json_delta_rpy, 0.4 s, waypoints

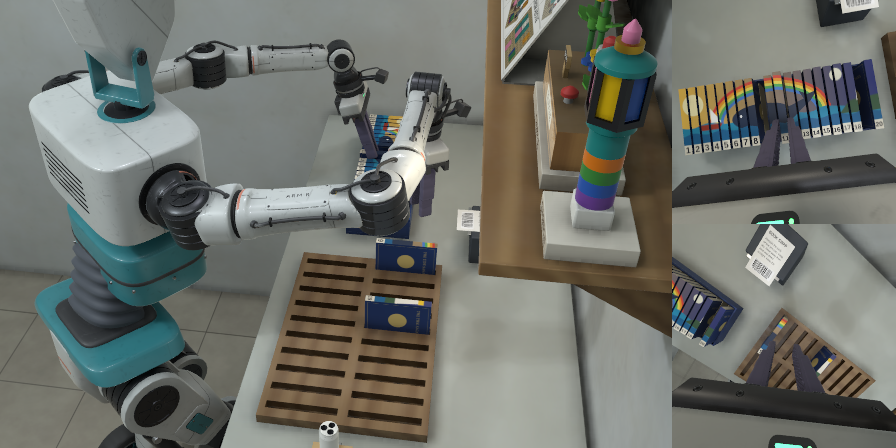R 517 -303 219, 1 0 -100, -33 -94 0, 32. L 677 28 115, 20 -22 -95, -74 -67 0, 14. Base. Camera -420 -1214 1191, 49 62 -62, 78 -63 -1

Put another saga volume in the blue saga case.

{"right": {"position": {"x": -113.3, "y": -44.1, "z": -51.2}, "rotation": {"roll": -0.1, "pitch": 0.7, "yaw": -20.6}}, "left": {"position": {"x": -1.2, "y": -2.3, "z": 5.8}, "rotation": {"roll": 0.1, "pitch": -0.1, "yaw": 0.0}, "grip": 0.23}}
